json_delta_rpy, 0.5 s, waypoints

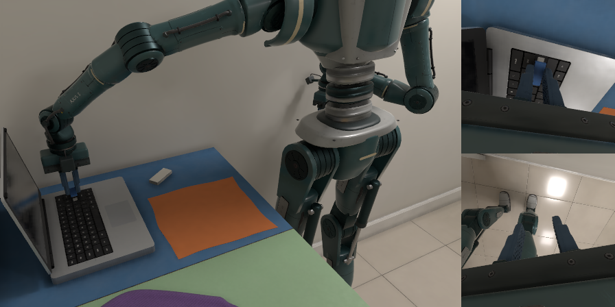R 231 -162 833, 0 0 -100, 35 -94 0, 44. L 252 711 827, 0 2 -100, -5 -100 -2, 15. Base. Camera -709 776 1426, 75 -44 -49, -50 -86 0

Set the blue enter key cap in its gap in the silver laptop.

{"right": {"position": {"x": -0.2, "y": 0.0, "z": 0.2}, "rotation": {"roll": 0.1, "pitch": 0.1, "yaw": 0.0}}, "left": {"position": {"x": 2.5, "y": -1.8, "z": -13.1}, "rotation": {"roll": 0.0, "pitch": -0.1, "yaw": -0.5}, "grip": 0.00}, "base": {"forward": 0.1, "left": 0.2, "turn_left": 0.0}}
